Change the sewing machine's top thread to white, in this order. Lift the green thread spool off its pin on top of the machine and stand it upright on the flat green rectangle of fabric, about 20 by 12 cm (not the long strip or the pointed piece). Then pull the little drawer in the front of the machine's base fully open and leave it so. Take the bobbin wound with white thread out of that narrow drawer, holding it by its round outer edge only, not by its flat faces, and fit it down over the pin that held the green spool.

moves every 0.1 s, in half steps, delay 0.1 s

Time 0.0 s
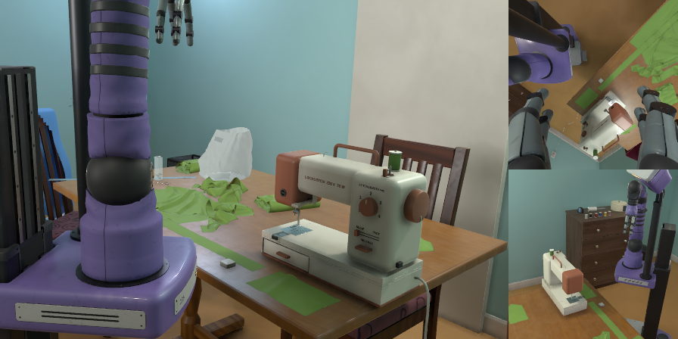C512 R457488538500600500508500600126t518426647i518574647m482574647r482426647e447456462

hold
R513504497500508498500t500506500i500494500m500494500r500506500
R532512495502522498500t500512500i500489500m500489500r500511500
R559524491507538497500i500489500m500489500r500511500
R585534488508554493500t500509499i500489499m500489499r500511499
R600538483508566492500t500506500i500489500m500489500r500511500
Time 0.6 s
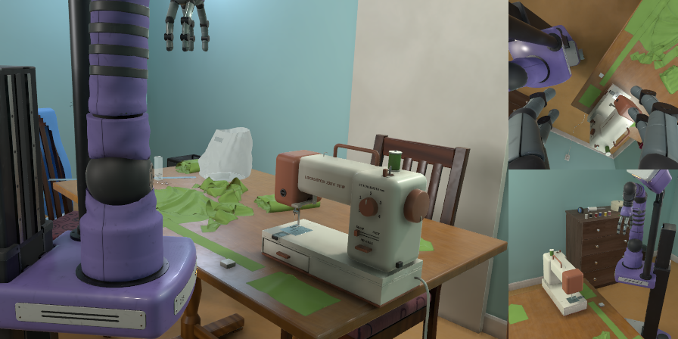C512 R469493537503600503535496594106t518439647i518561647m482561647r482439647e448456458

R608542483510572492500t500505500i500489500m500489500r500511500
R610544483512574492500t500506500i500488500m500488500r500512500
R611544481514572493500t500507500i500489500m500489500r500511500
R611544481516572493500t500508500i500489500m500489500r500511500
R610544483518572494500t500508500i500488500m500488500r500512500
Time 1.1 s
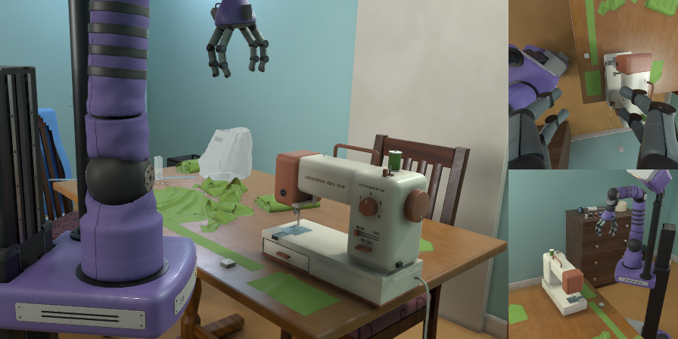C512 R500505532513599509586484548080t518449647i518544647m482544647r482456647e449456457

R612544484517572496500t500508500i500488500m500488500r500512500
R612544484519572496500t500509500i500495500m500495500r500505500
R612544484521572496500t500509500i500495500m500495500r500505500
R610544483523572497500t500510500
R612546484525572497500t500503500i500493499m500493499r500507499
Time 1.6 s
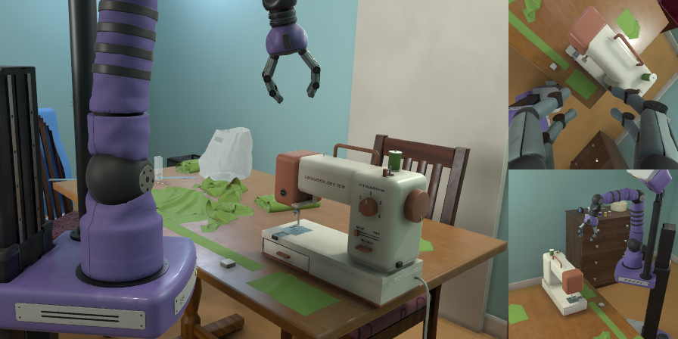C512 R531518528524596514595480478056t518462647i518534647m482534647r482466647e453457465

R612544484525570499500t500512498i500479495m500479495r500521495e532510552
R608542485527566500500t500503500i500500499m500500499r500500499e535514557
R603540488527564500500i500505501m500505501r500495501
R591536485523556499500t500498501
R576530490521546498500
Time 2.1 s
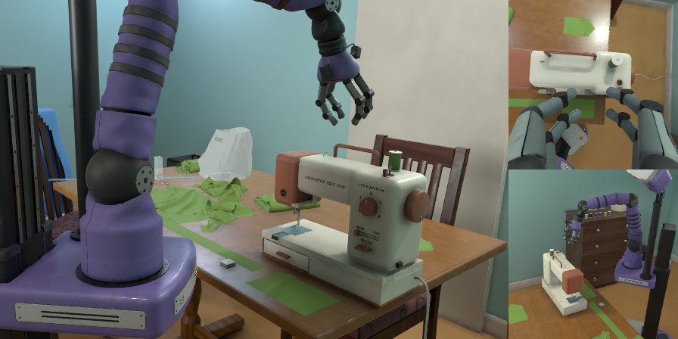C512 R561529523533593518564493423047t518468647i518531646m482531646r482469646e464461480

R557522494516536500500
R540516495510524500500
R523508499506514499500
hold
R500500500
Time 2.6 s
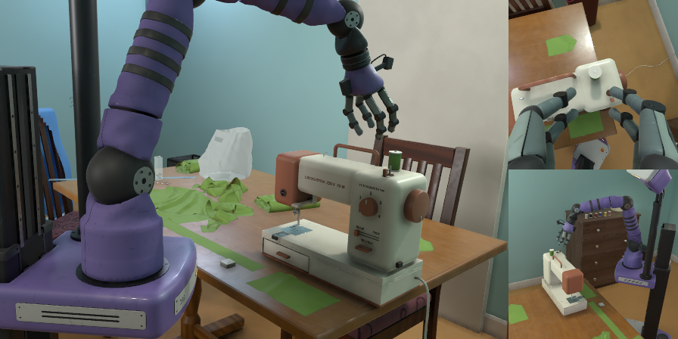C512 R571533522537591520546500411048t518468647i518532647m482532647r482468647e469464485

hold
Rt500501500i500499500m500499500r500501500
R509504506t500503499i500496499m500496499r500504499
R524512511t500510498i500486497m500486497r500514497
R537522516t500504499i500495499m500495499r500505499
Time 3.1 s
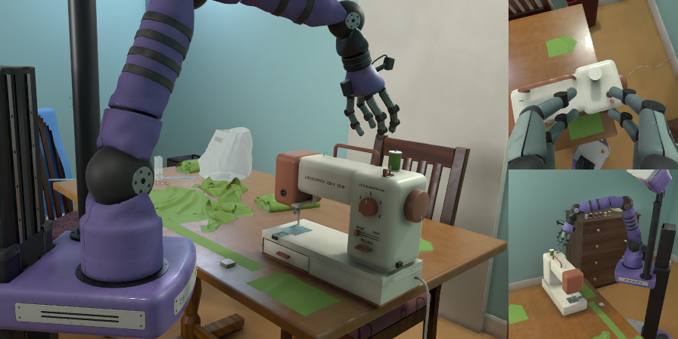C512 R573534524537591520546500411041t518471646i518528646m482528646r482472646e471465487

R545524518t500499501i500502501m500502501r500498501
R545526518
R545528518
R537530516
R528532514
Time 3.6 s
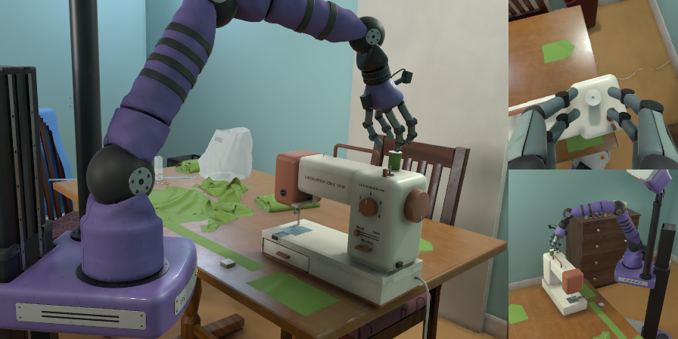C512 R585542528537591519546500411043t518470647i518530647m482530647r482470647e483473494

R522532511500500498500
R515528507
R507520506
hold
hold
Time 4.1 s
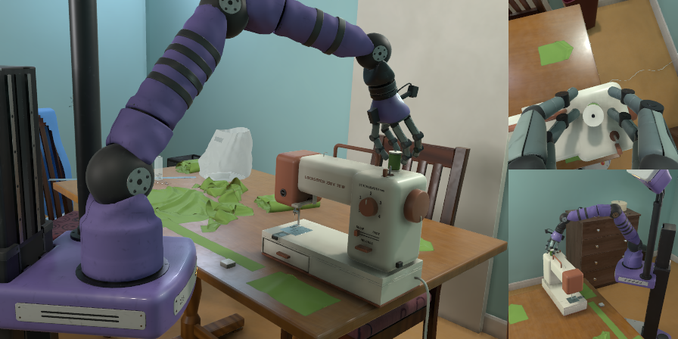C512 R589549531537591520546500411043t518470647i518530647m482530647r482470647e486476497

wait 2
Rt500501500i500499500m500499500r500501500
Rt500506500i500495500m500495500r500505500
hold
Rt500506500i500495500m500495500r500505500
Rt500506500i500495500m500495500r500505500
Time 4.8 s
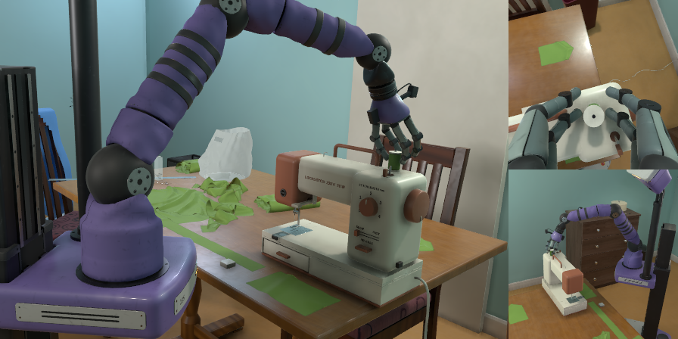C512 R589548531538591520546500411033t518476647i518525647m482525647r482475647e486476497

Rt500506500i500495500m500495500r500505500
Rt500506500i500495500m500495500r500505500
Rt500506500i500495500m500495500r500505500
Rt500506500i500495500m500499500r500502500
Rt500506500i500495500r500500499
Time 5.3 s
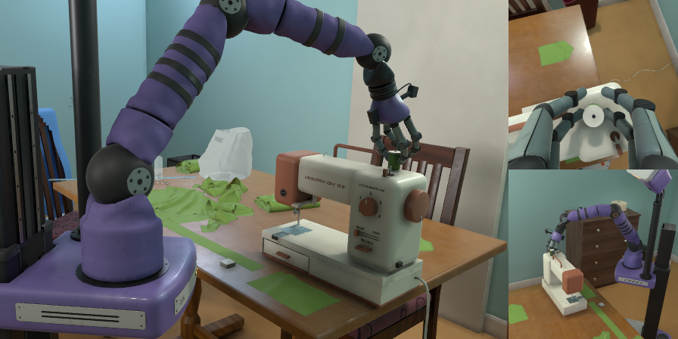C512 R589548531538591520546500411017t518485647i518518647m482521647r482479647e486476497

Rt500506500i500495500
Rt500505500i500495500
Rt500506500i500495500
Rt500505500i500495500r500500501
Ri500495500
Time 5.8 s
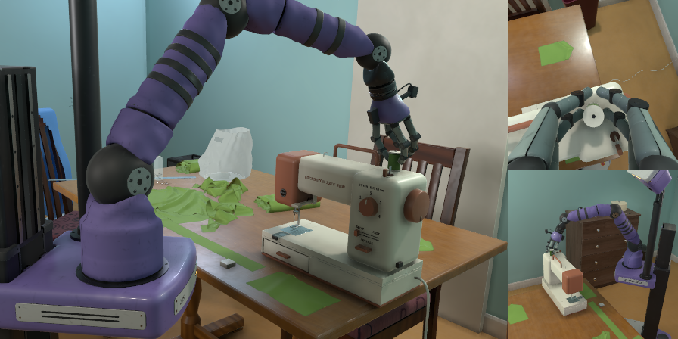C512 R589548531538591520546500411001t518494647i518511647m482521647r482478646e486476497

Ri500495500
Ri500494500
Rt500503499i500496499m500496499r500505499
Rt500507497i500492496m500491497r500510497
Rt500505498i500496497m500494498r500507498
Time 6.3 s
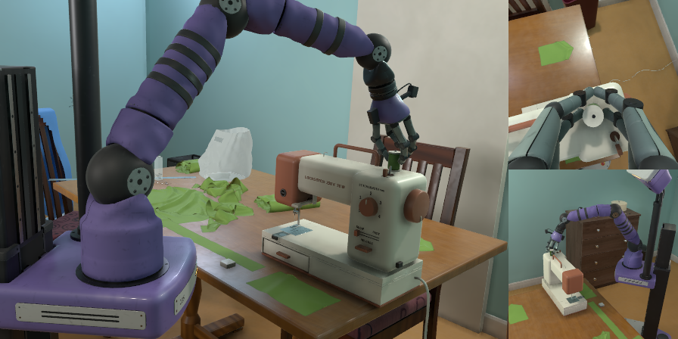C512 R589548531538591520546500411000t518495647i518508647m482520647r482479647e486476497

hold
Rr500505498
hold
hold
Rt500503498
hold
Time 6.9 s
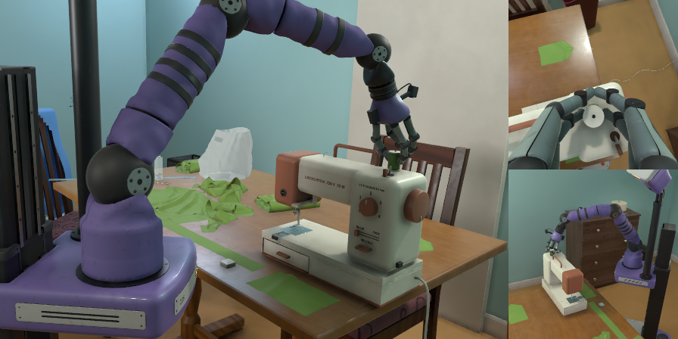C512 R589549531538591520546500411000t518496647i518509647m482520647r482480646e486476497

R499498496
Ri500496498
hold
Rt500502499
hold
R500494500
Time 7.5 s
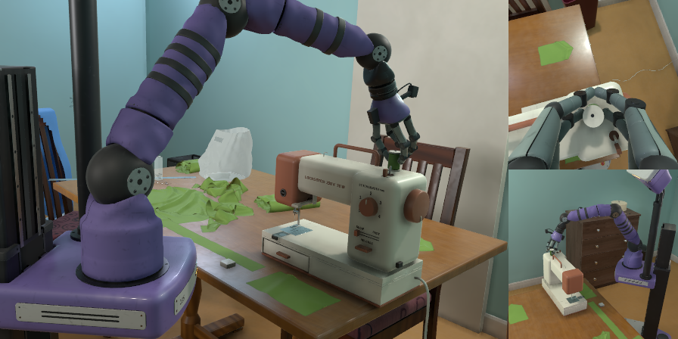C512 R589548530538591520546500411000t518496646i518509646m482520646r482479646e486476496

R500476500
R500456500
R498442500
R494436499
R480438496
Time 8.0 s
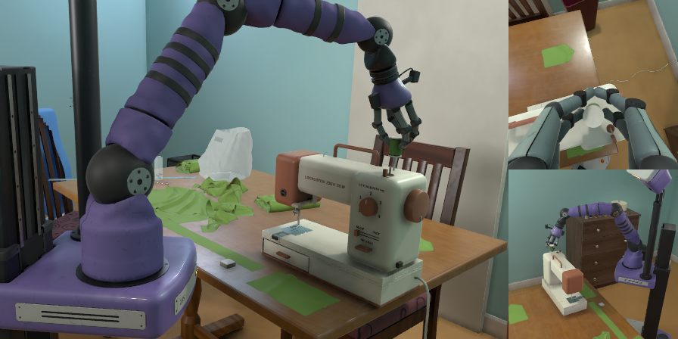C512 R588536530538591520546500411000t518496646i518509646m482520646r482480646e485474495

R457448491500498500500
R426472482500496500500
R403494475500496500500
R393502474500496500500
R393502474500496502500
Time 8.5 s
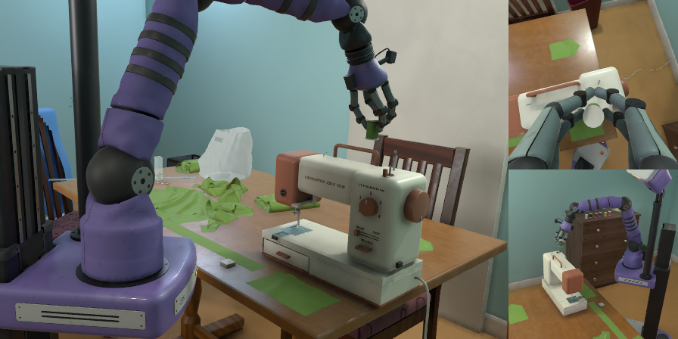C512 R567530525538590521549500413000t518496646i518509646m482520646r482480646e467463482

R393504474500496502500
R395508475498496502500
R399522474498496502500
R409542476500496502500
R426568482500496502500
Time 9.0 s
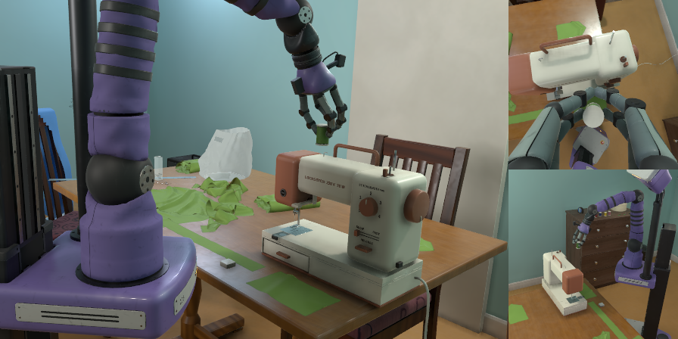C512 R539536518536590522552500415000t518496646i518509646m482520646r482480646e451457458

R446586486500496502500
R469600491500496500500
R487606495
R494608499500498502500
R496606499
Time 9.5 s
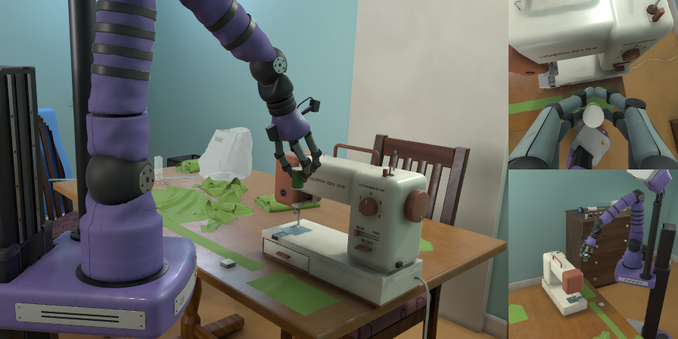C512 R531563516535591523555500416000t518496646i518509646m482520646r482480646e453457464

R497598497500498500500
R498592498e548518562
R499578496e555518539
R499560496500498500500e557514511
R499548496e561512491
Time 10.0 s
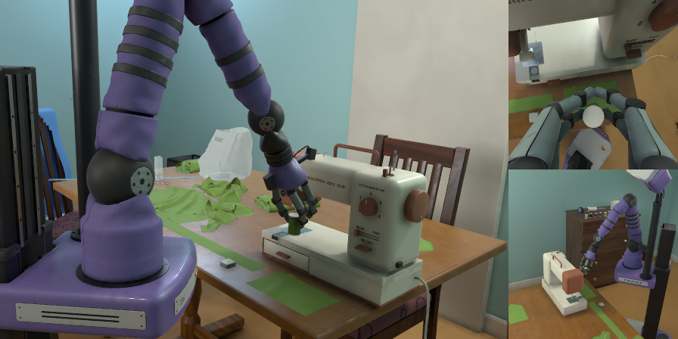C512 R531587515535591523556500417000t518496646i518509646m482520646r482480646e467462477

R498544498i500497499e566514480
R498550500
R498572500500498500500
R498590500
R498584502502498500500
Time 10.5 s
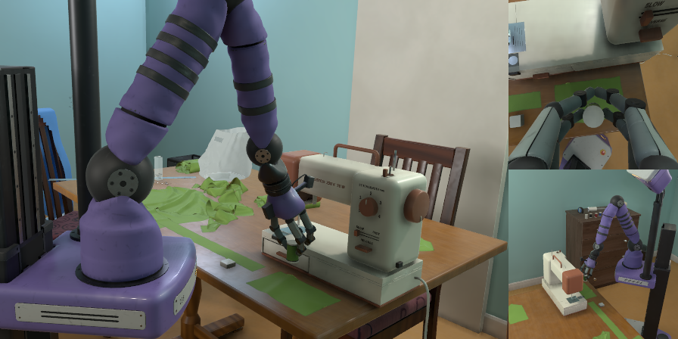C512 R531605514535591523557499418000t518496646i518509646m482520646r482480646e492471473

R496570501
R498556500
R500544500
R498530500
R498520500
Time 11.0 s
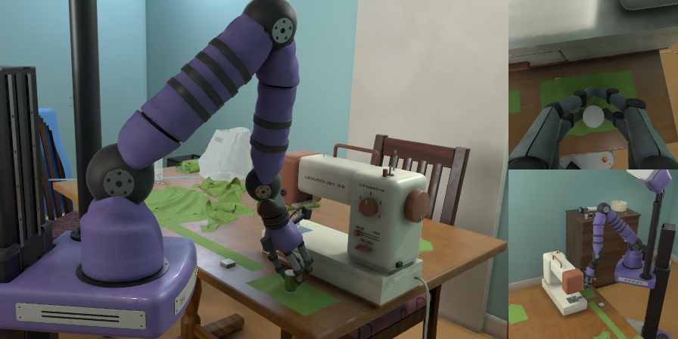C512 R530620515534591524557500418000t518496646i518509646m482520646r482480646e509484473

hold
hold
hold
R500500500
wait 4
Rt500501499r500505499
Rt500492501i500506500m500501500r500499500
Rt500479501i500520501m500510500r500490500
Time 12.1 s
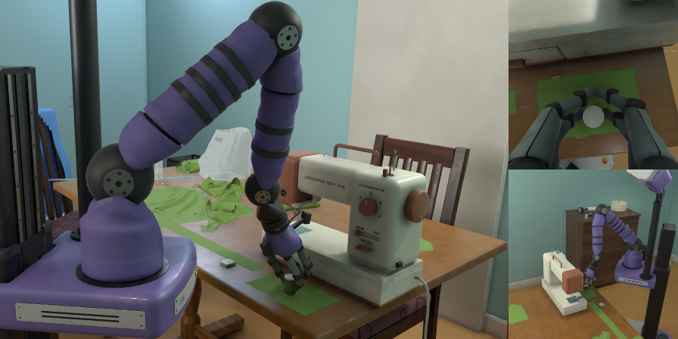C512 R530621515534591524557500418000t518495646i518509646m482520646r482479647e510485473

Rt500469500i500528500m500515500r500485500
Rt500475499m500514500r500486500
hold
hold
Rt500499500r500499500
